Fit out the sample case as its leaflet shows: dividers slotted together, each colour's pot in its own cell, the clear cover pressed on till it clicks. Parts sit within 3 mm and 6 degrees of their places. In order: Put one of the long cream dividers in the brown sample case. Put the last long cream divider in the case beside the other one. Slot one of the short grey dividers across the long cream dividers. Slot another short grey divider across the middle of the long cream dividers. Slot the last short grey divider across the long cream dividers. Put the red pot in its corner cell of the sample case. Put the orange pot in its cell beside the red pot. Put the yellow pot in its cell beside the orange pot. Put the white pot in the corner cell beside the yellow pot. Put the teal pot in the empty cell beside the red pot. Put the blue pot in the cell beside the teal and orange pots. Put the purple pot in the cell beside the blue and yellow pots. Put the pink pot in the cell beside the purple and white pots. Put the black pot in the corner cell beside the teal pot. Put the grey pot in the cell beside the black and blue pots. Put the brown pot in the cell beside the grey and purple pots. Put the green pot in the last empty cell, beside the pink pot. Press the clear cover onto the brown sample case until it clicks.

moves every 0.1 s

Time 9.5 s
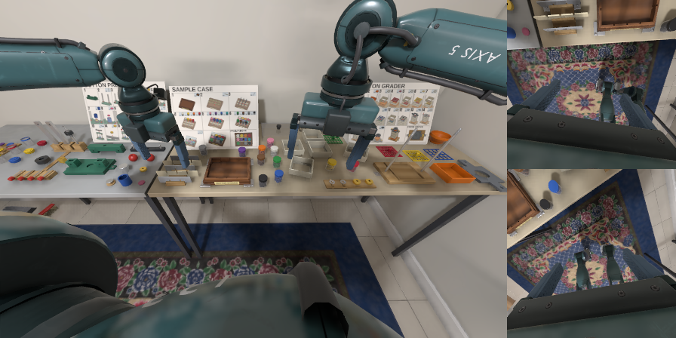C543 R535558320500600501596500472110e598516280 L442573334500600500596500473110e385510286 E516543

hold
R500498500 L500498500
R500492500e500492500 L500492500e500492500
R500484500e500484500 L500484500e500483500
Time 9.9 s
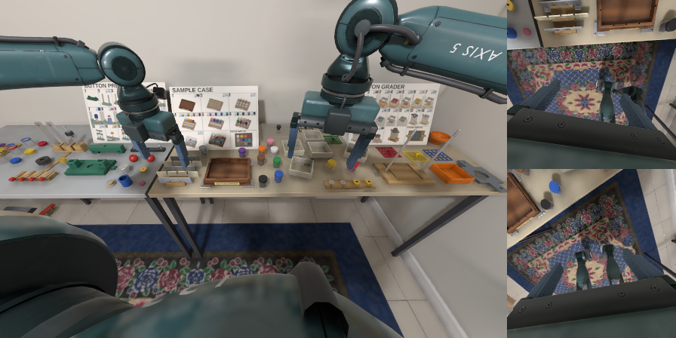C543 R535558320500600500596500472110e598516280 L442572334500600500596500473110e385510286 E516543

R500477500e500478500 L500477500e500478500
R500474500e499476500 L500474500e500477499
R500474500e499476500 L500474500e500477499
R500479500e500479500 L500478500e500479500
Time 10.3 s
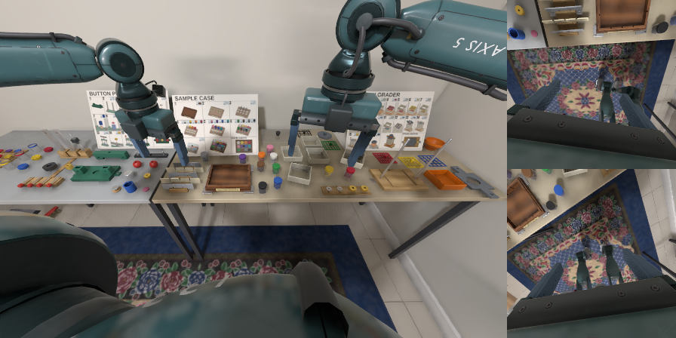C543 R535556320500600501596500472110e597516280 L442571334500600500596500473110e385511286 E516543

R500480500e500479500 L500479500e500479500
R500479500e500479500 L500480500e500479500
R500480500e500480500 L500481500e500480500
R500480500e500480500 L500481500e500480500
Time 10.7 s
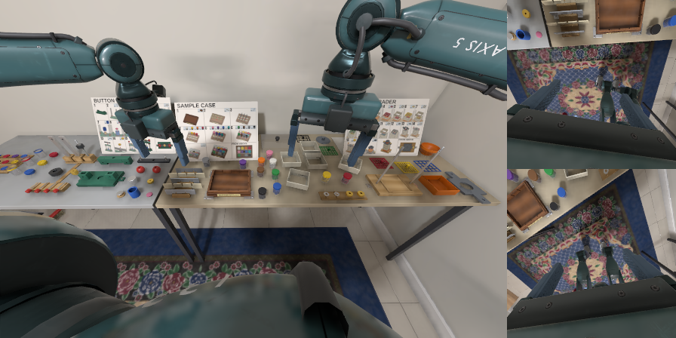C543 R535556320500600501596500472110e597515280 L442571334500600500596500473110e385510286 E516543

R500482500e500481500 L500482500e500480500
R500487500e501484500 L500487500e500482501
Re501491500 L500494500e499490501
R500499500
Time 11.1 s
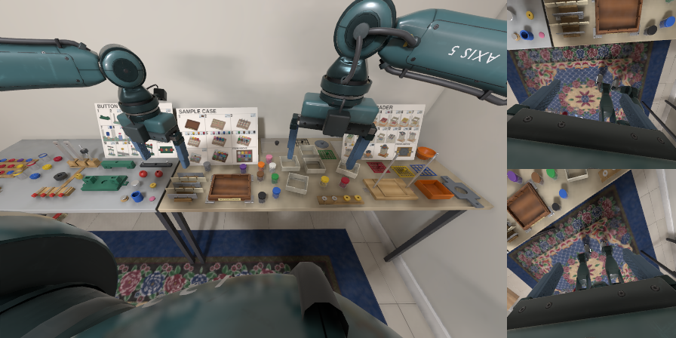C543 R535558320500600501596500472110e598516280 L442573334500600500596500473110e385510286 E516543

hold
hold
hold
B500500501
B504503507
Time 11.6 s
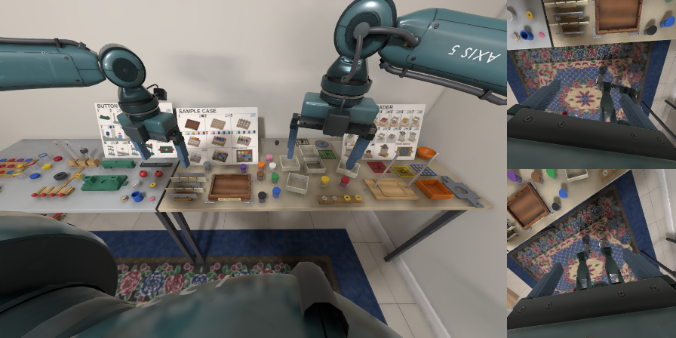C543 R535558320500600501596500472110e598516280 L442573334500600500596500473110e385510286 E516543

B511507518
B520513532
B527518544
B534523555
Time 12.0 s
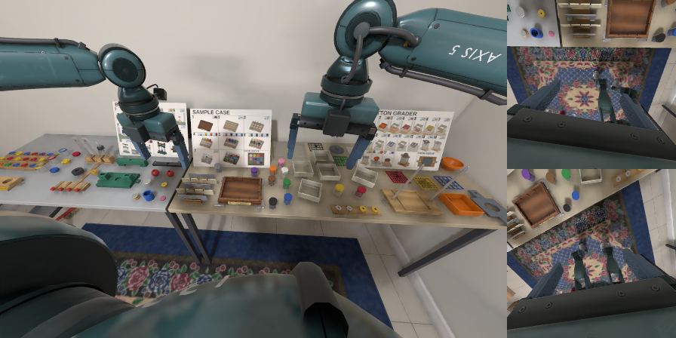C543 R535558320500600501596501472110e597516280 L442572334500600500596500473110e385510287 E516543

B538527564
B542530570
B544532574
B545533576
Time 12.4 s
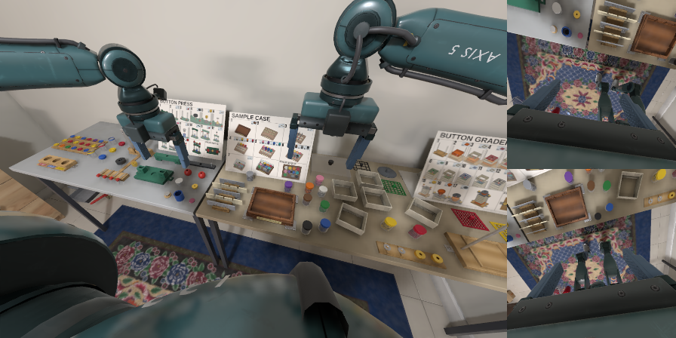C543 R535558320500600501596500472110e597516280 L442573334500600500596500473110e385510286 E516543

B544532575
B542531572
B539528566
B535525559
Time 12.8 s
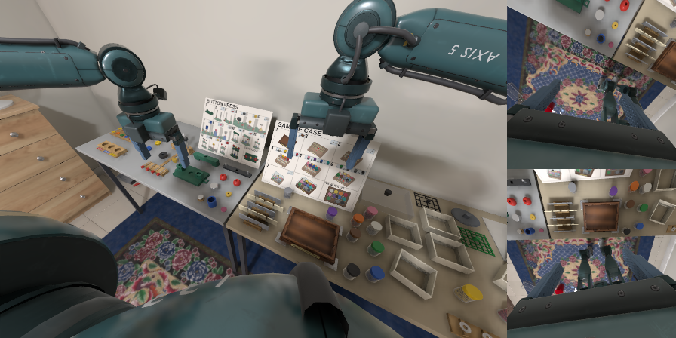C543 R535558320500600500596500472110e598516280 L442573334500600500596500473110e385510286 E516543

B529520549
B522516538
B514510524
B507504511
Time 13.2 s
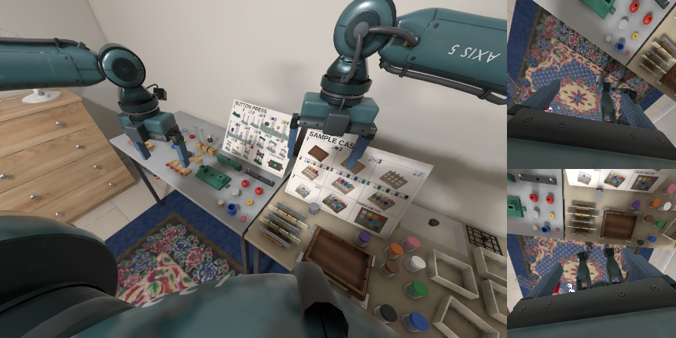C543 R535558319500600500596500472110e598516279 L443573334500600500596500473110e385510286 E516543

hold
hold
hold
hold
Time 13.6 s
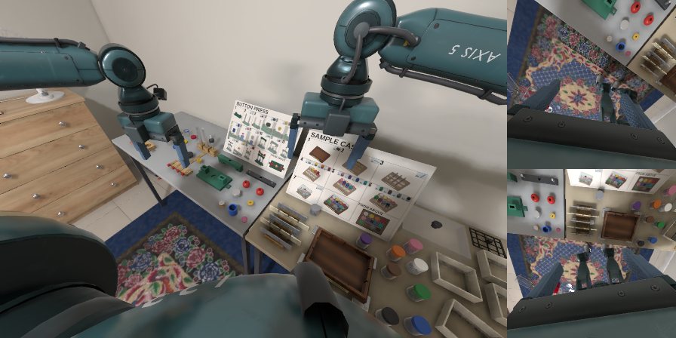C543 R535558320500600501596500472110e597516280 L442572334500600500596500473110e385510287 E516543

hold
hold
R499508501500505500460
R498517502500511500460
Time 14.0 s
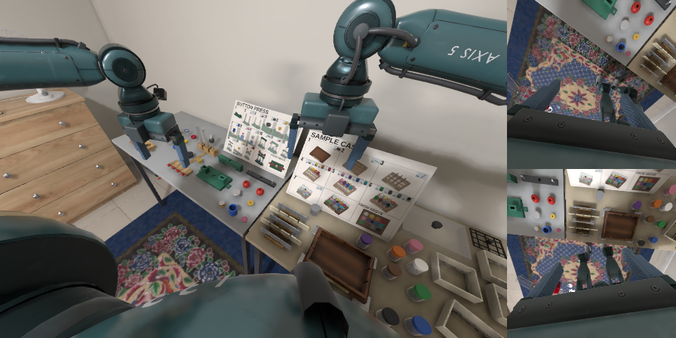C543 R535559320500600501595500470107e598516280 L442573334500600500596500473110e385510286 E516543

R496528503500518500460
R495535504500524500460
R494540504500528500460
R494542504500530500460
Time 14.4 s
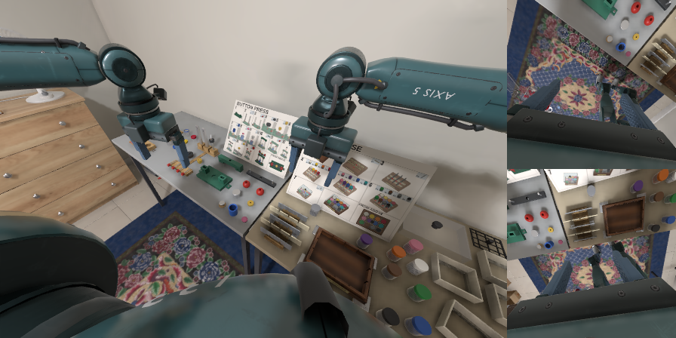C543 R533573321500600500580500440071e597522282 L442573334500600500596500473110e385510286 E516543

R494543504500530500460
R494543505500530500460
R494542505500530500500
R494542504500530500500
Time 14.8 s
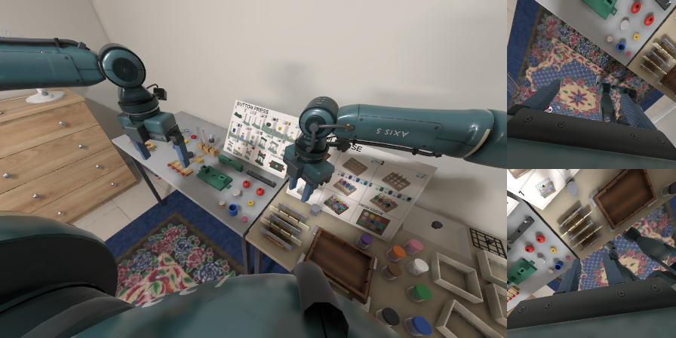C543 R530592323500600500546500411035e594530285 L442573334500600500596500473110e385510286 E516543

R495543504501530500500e492516506
R494543505501530500500
R494541505500530500500
R494540504500529500500
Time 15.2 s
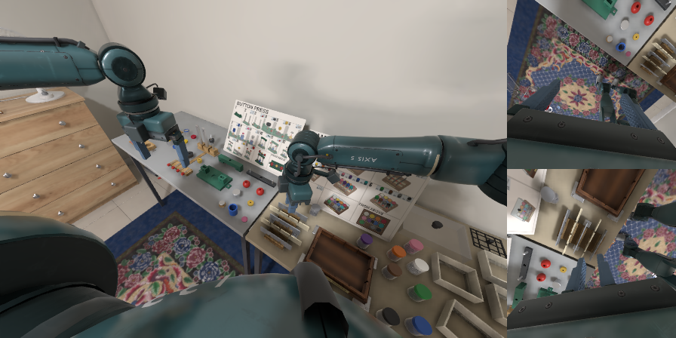C543 R528608325500600500508500400022e590538288 L442572334500600500596500473110e385510286 E516543

R495542504500529500500
R495544504501530500500
R495542504501529500500
R495538503500526500500
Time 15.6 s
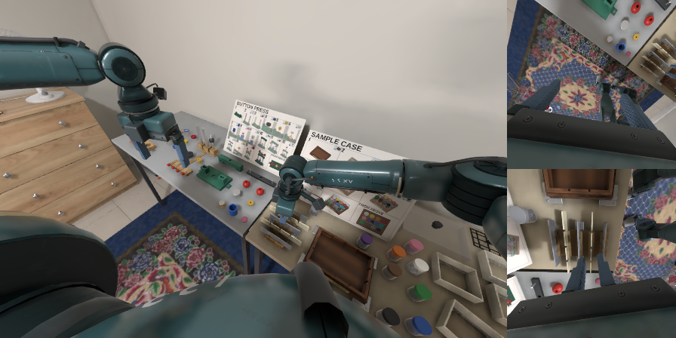C543 R526627327500600500464500407022e585549290 L442572334500600500596500473110e385510286 E516543

R498529502500519500500
R499519501501511500500
R500511500501505500500
R500507500500502500500
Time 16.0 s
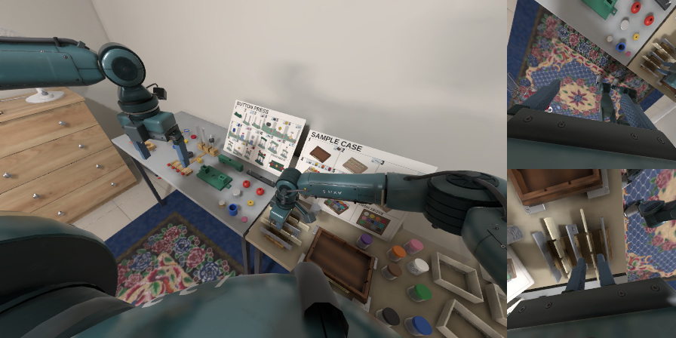C543 R525638328500600500442500419022e583555290 L442572334500600500596500473110e385510286 E516543

hold
hold
hold
hold
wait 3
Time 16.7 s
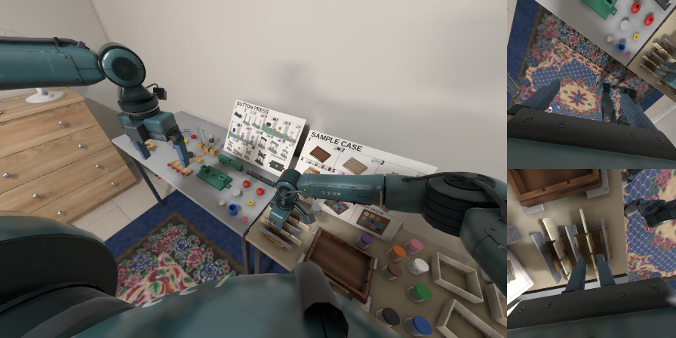C543 R525639328500600500442500419022e582555290 L442572334500600500596500473110e385510286 E516543

R500507499
R500514499
R500518499
R501518500
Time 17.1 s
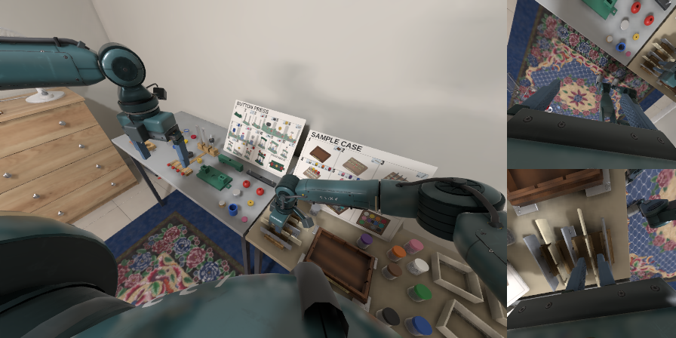C543 R525645327500600500442500419022e581558289 L442572334500600500596500473110e385510286 E516543

R501517500
R500514500
R500508500
hold
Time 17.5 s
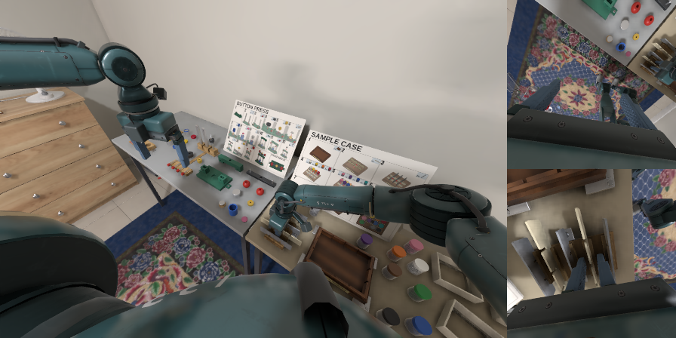C543 R525650327500600500442500419022e580562289 L442572334500600500596500473110e385510286 E516543

hold
hold
R500500500500500500478
hold
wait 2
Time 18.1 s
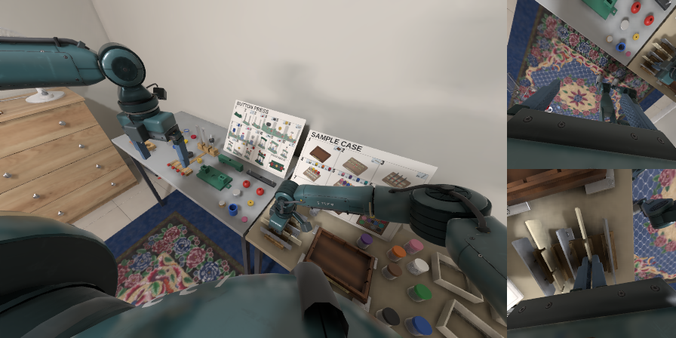C543 R525650327500600500442500419005e580562289 L442572334500600500596500473110e385510286 E516543

hold
hold
R500495500
R500485500
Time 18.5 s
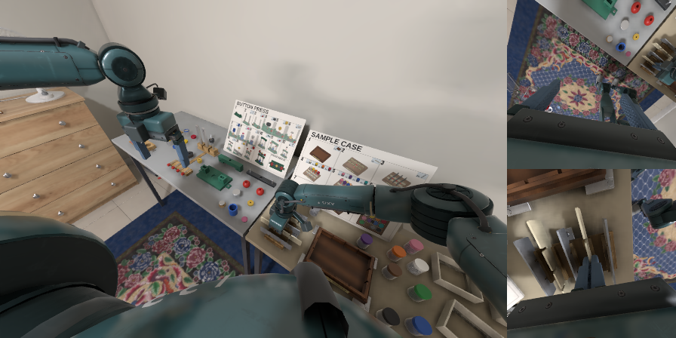C543 R525648327500600500442500419002e580561289 L442572334500600500596500473110e385510286 E516543

R503477498
R508474495
R518476488
R531484480
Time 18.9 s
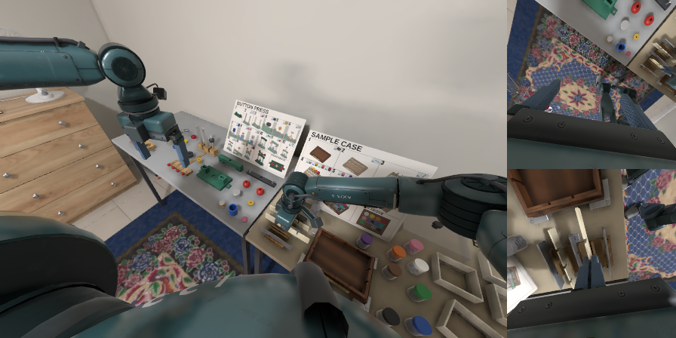C543 R531638324500600500442500419002e587554288 L442572334500600500596500473110e385510286 E516543

R541492473
R547497469e545487474
R549500467500500500500
R550500467
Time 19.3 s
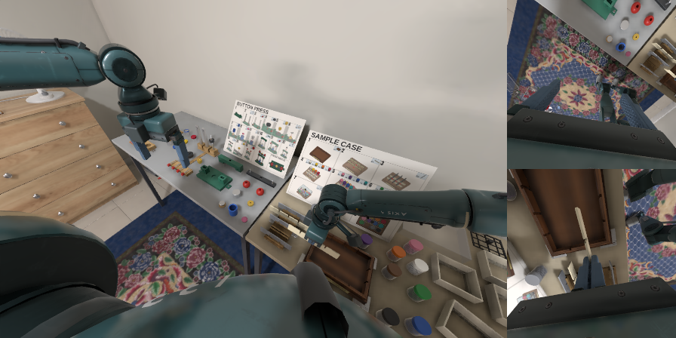C543 R551637310500600501442500419002e606550277 L442573334500600500596500473110e385510286 E516543

R548502468
R543504471
R533508478
R520511486
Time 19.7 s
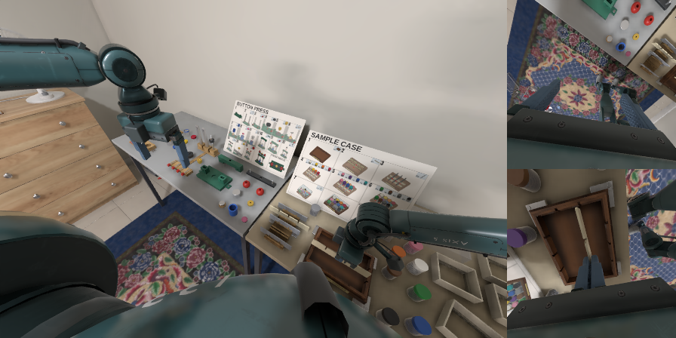C543 R568640299500600500442500419002e620548262 L442573334500600500596500473110e385510287 E516543

R509511494
R503509499
hold
R500502500
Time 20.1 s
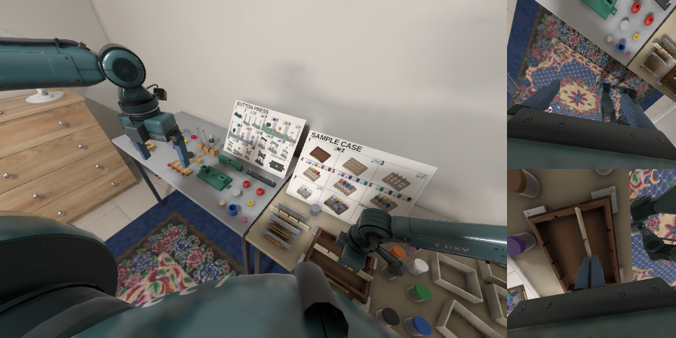C543 R569643298500600500442500419002e621550260 L442573334500600500596500473110e385510286 E516543

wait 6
R500501500
R500503500
R500504500
R499503500
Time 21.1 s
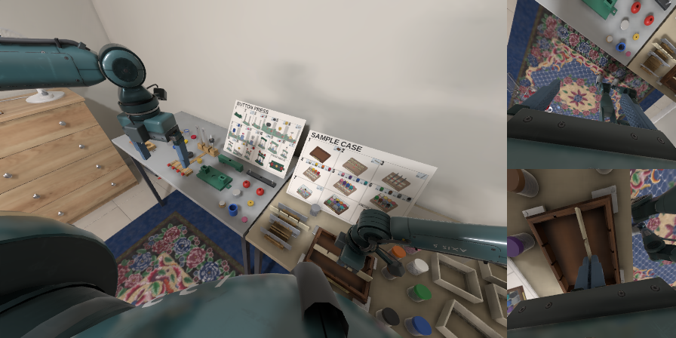C543 R569644299500600500442500419002e621550261 L442573334500600500596500473110e385510286 E516543

R499502500
R500502500
R500503500
R500503500
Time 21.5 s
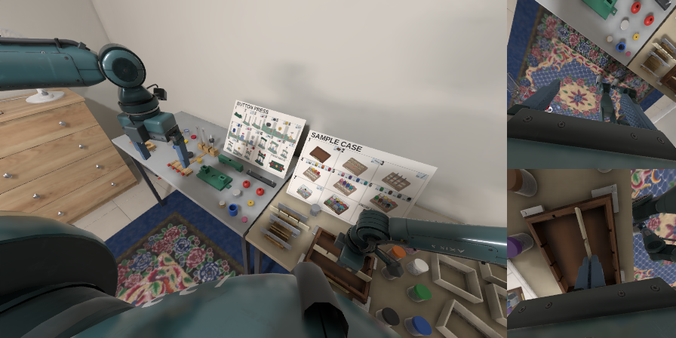C543 R569645299500600500442500419002e621551261 L442573334500600500596500473110e385510286 E516543

R500504500e499499502
R500505499
R500505500
R500506500
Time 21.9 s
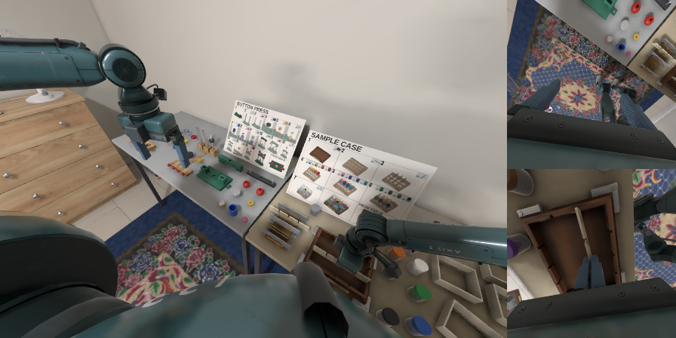C543 R569647298500600500442500419002e620551262 L442573334500600500596500473110e385510286 E516543

R500506500
R500505500
R500505500
R500504500
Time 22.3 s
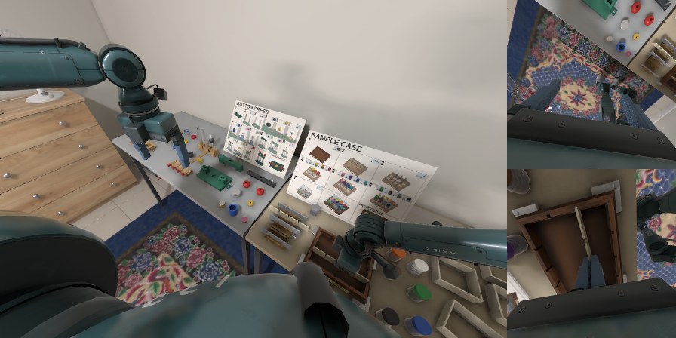C543 R569649299500600500442500419002e619553262 L442573334500600500596500473110e385510286 E516543

hold
hold
hold
R500500500500500500520
hold
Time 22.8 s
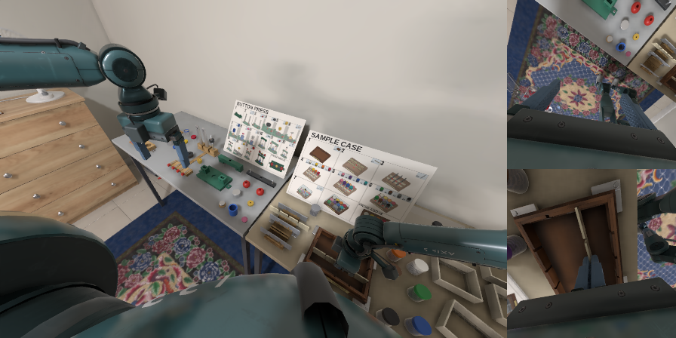C543 R569650299500600500442500419003e619553262 L442573334500600500596500473110e385510286 E516543

hold
hold
hold
hold
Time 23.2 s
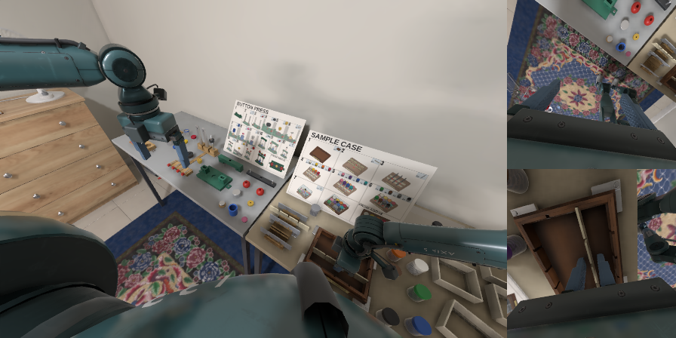C543 R569650299500600500442500419022e619553262 L442573334500600500596500473110e385510286 E516543

R500495500
R500486500
R497479503
R493477509
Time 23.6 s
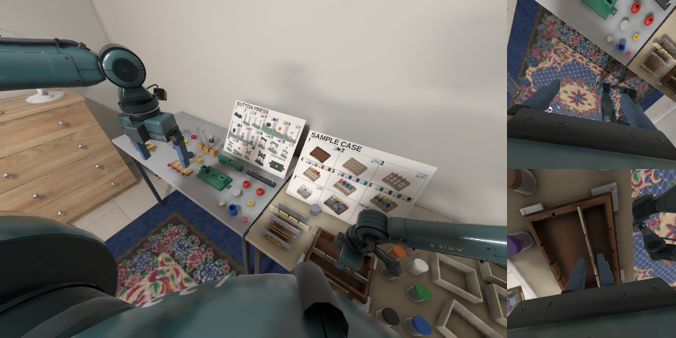C543 R568643299500600500442500419022e620551262 L442573334500600500596500473110e385510287 E516543

R485481520
R475487532
R468494541e469500536
R464498545
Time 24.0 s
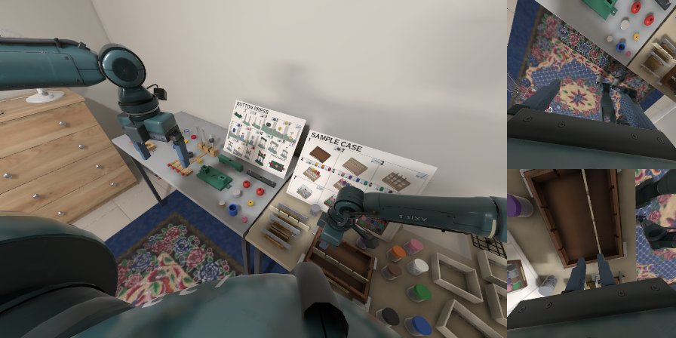C543 R557638314500600500442500419022e612549272 L442573334500600500596500473110e385510286 E516543

R464499547
R463500547
R464501545
R467503541
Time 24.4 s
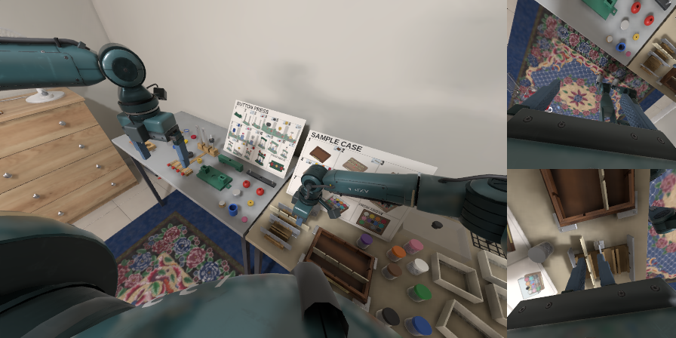C543 R541638334500600500441500419022e593553285 L442572334500600500596500473110e385510286 E516543

R474506533
R484510520
R493511510
R499508504
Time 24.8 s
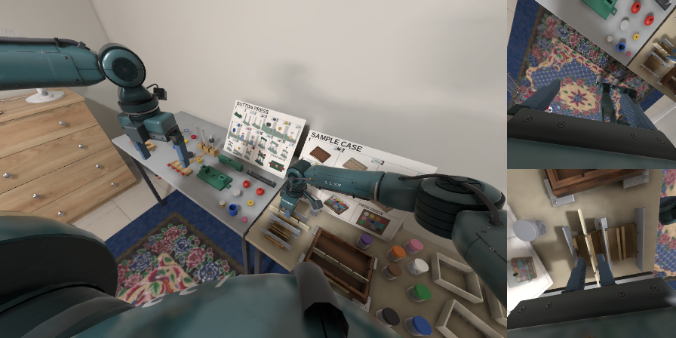C543 R535642341500600500442500419022e581557290 L442572334500600500596500473110e385510286 E516543

R501505501
hold
hold
hold
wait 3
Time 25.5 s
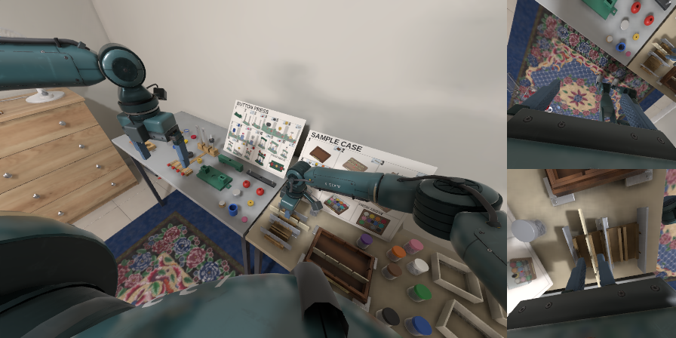C543 R535643341500600500442500419022e580558290 L442572334500600500596500473110e385510286 E516543

hold
R500506500
R500513500
R500516500
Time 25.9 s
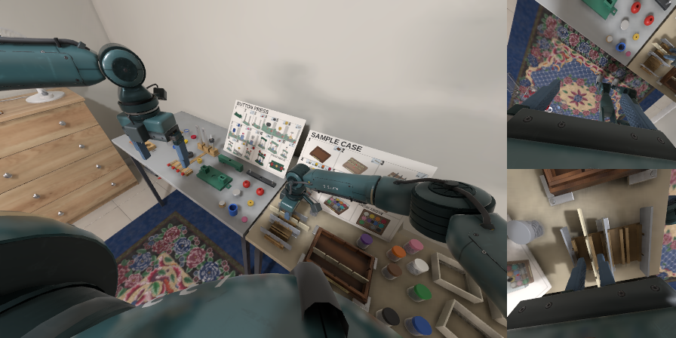C543 R535647341500600500442500419022e579560290 L442572334500600500596500473110e385510286 E516543

R500515500
R500509500
hold
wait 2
R500500500500500500478
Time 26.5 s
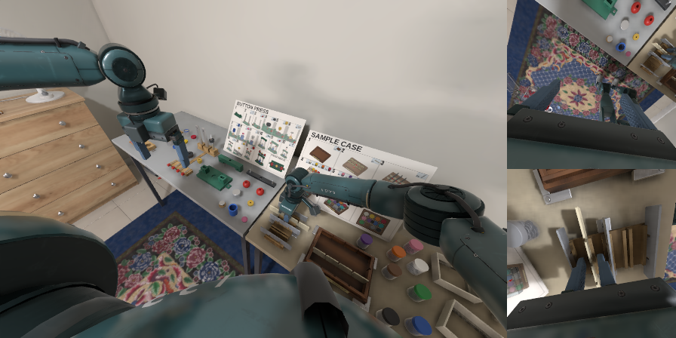C543 R535650341500600500442500419022e578562289 L442572334500600500596500473110e385510286 E516543

hold
hold
hold
hold
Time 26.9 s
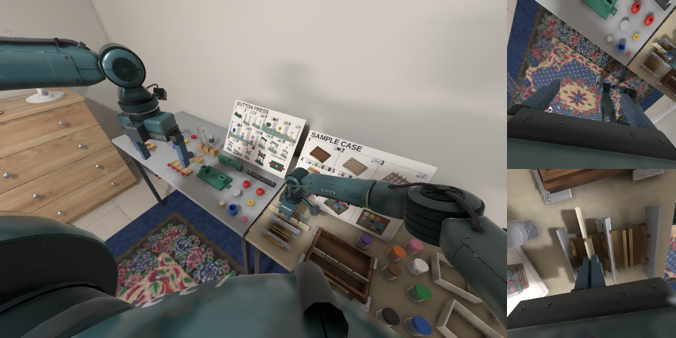C543 R535650341500600500442500419002e578562289 L442572334500600500596500473110e385510286 E516543

hold
R500495500
R500485500
R504477498
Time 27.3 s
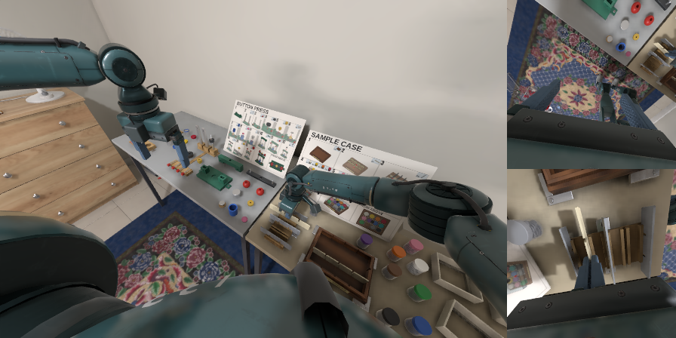C543 R535647341500600500442500419002e579560289 L442573334500600500596500473110e385510286 E516543

R508473493
R517477485
R529484475
R538492467
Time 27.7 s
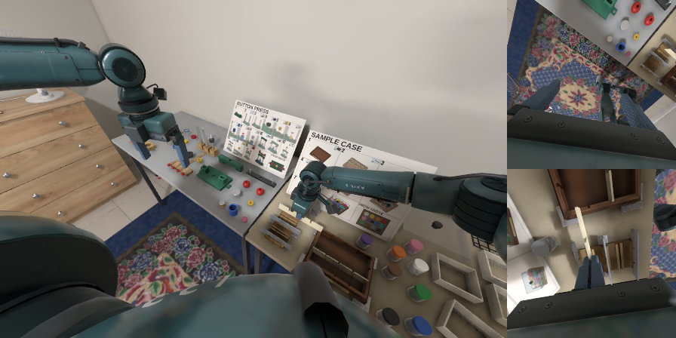C543 R543637335500600501442501419002e592553286 L442573334500600500596500473110e385510286 E516543

R543497464e545487474
R545500461e543489470
R545500461e542491465
R543503462e537493464
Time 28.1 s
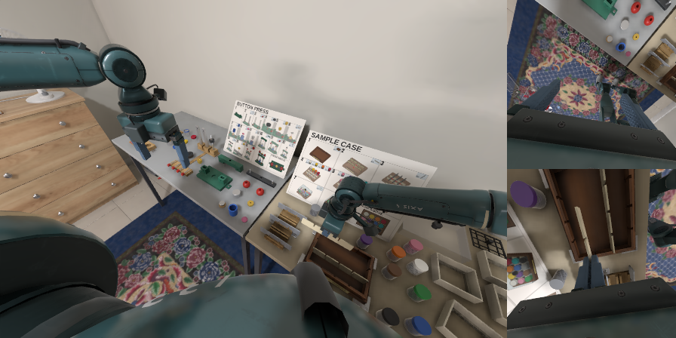C543 R562637319500600501442501419002e611549273 L442573334500600500596500473110e385510286 E516543

R540506466
R530509474
R517513484
R507513493
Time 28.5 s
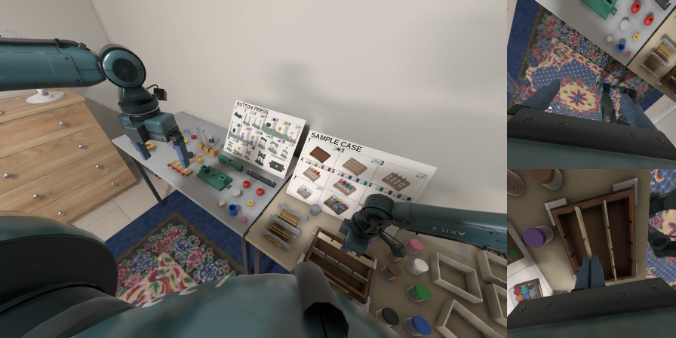C543 R575641307500600500442500419002e621548262 L442573334500600500596500473110e385510287 E516543

R503509499
R501505500
R500502500
hold
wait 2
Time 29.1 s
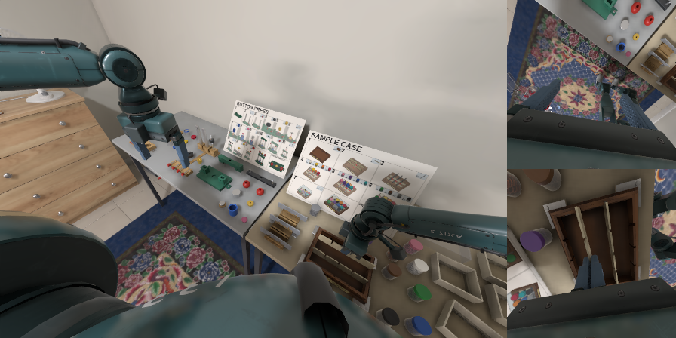C543 R575643307500600500442500419002e620550262 L442573334500600500596500473110e385510286 E516543

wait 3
R500501500
R499502500
R499503500
R500502500
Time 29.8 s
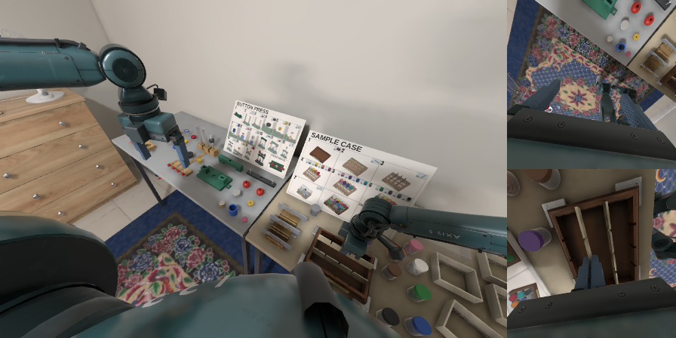C543 R575644307500600500442500419002e620550262 L442573334500600500596500473110e385510286 E516543

R501502500
R501502500
R500502500
R500503500
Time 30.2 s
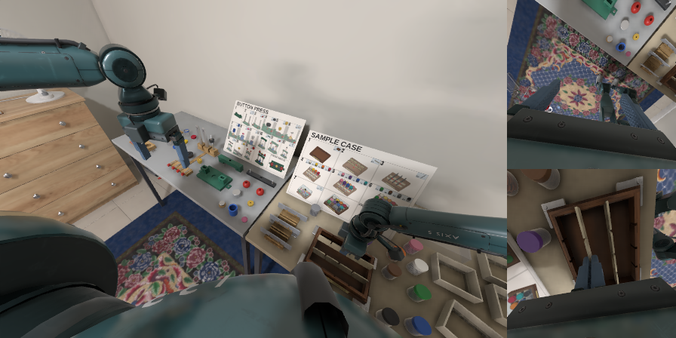C543 R575645307500600500442500419002e620551262 L442573334500600500596500473110e385510286 E516543

R500504500
R500505500
R500505500
R500506500
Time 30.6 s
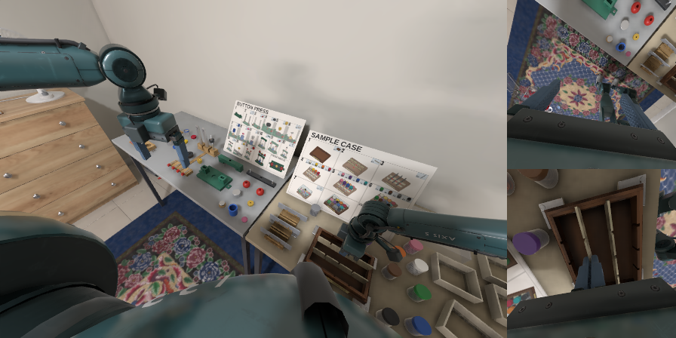C543 R575647307500600500442500419002e620552262 L442573334500600500596500473110e385510286 E516543

R499506500
R499505500
R500505500
R500504500
